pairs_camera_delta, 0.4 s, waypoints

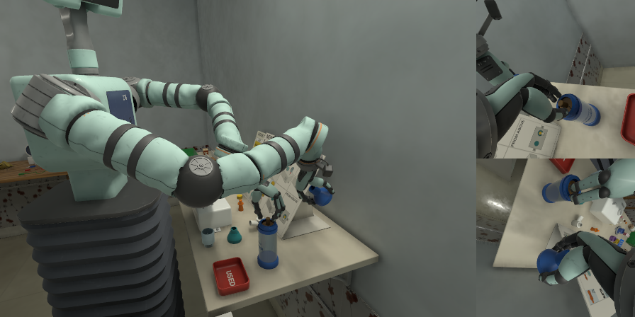R 230 104 674, 75 55 38, -66 52 54, 47, tips 13 9 105, 18 68 105, 3 69 106. L 78 154 653, 4 95 30, -96 -5 29, 23, tips 13 -21 104, 18 -57 105, 3 -57 105. Base. Camera 1403, -4 -95 -30

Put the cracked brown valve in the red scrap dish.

R: position x=+0 y=+0 z=+0 grip=-14 thumb thumb_x=+2 thumb_y=+23 thumb_z=-4 index index_x=-1 index_y=-14 index_z=-2 middle middle_x=+0 middle_y=-9 middle_z=-2 | L: position x=+1 y=+7 z=+3 rotation rx=+0.0 ry=+0.0 rz=-0.1 grip=+1 thumb thumb_x=+0 thumb_y=+0 thumb_z=+0 index index_x=+0 index_y=+0 index_z=+0 middle middle_x=+0 middle_y=+0 middle_z=+0
